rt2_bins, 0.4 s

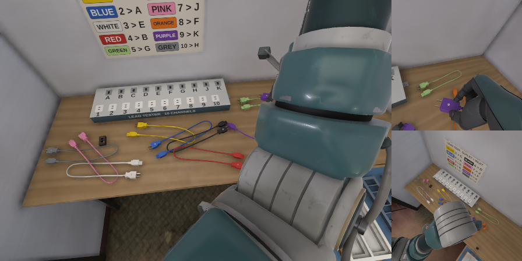R 225 -539 233, 25 1 -97, -1 -100 -1, 3, tips 13 34 124, 16 60 125, 6 45 63, -10 43 56, -22 41 51. Base. Head -45 57. Camera 101 -55 692, 38 -38 -84, -71 -71 0

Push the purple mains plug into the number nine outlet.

0 118 133 215 129 192 129 255 128 128 128 128 128 129 128 128 128 128 128 128 128 128 128 128 128 128 128 128
